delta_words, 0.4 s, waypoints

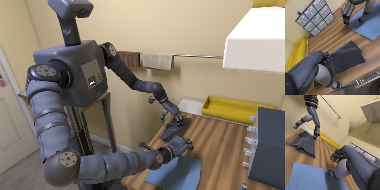R 138 592 599, 43 82 38, 61 -57 54, 29, tips 14 25 124, 21 69 125, 4 69 125, -13 70 122, -27 71 110. L 117 596 818, -6 100 3, -86 -7 51, 84, tips 15 3 125, 21 -96 125, 4 -96 125, -13 -97 122, -27 -95 107. Base. Camera 768, -4 44 90, 100 8 0

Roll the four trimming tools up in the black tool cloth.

R right 0 open 1t500500500i500499500m500500500r500500500l500500500 L right 13 up 11 near 8 open 1t500500500i500500500m500500500r500500500l499497499 B500500500
